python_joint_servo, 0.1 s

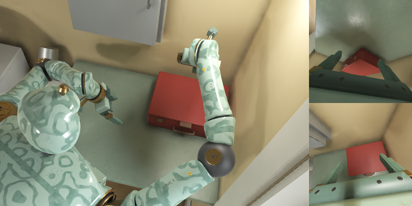R joints 135 28 -99 74 -101 84 -3, 650 -122 387, 54 26 -80, 44 -90 1, 110. L joints 80 30 -57 136 111 -127 98, 420 57 179, 38 -32 -87, 63 78 -1, 108. Torso joints 252. Base. Camera -27 -379 1114, 50 30 -81, 61 -79 8
right.servo_j([2.362, 0.484, -1.725, 1.297, -1.764, 1.472, -0.045])
right.gripper.move(0.110)
left.servo_j([1.397, 0.525, -0.991, 2.373, 1.940, -2.221, 1.713])
left.gripper.move(0.108)
torso.move(0.252)
base.move(0.000, 0.000, 0.000)

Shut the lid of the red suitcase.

finish()
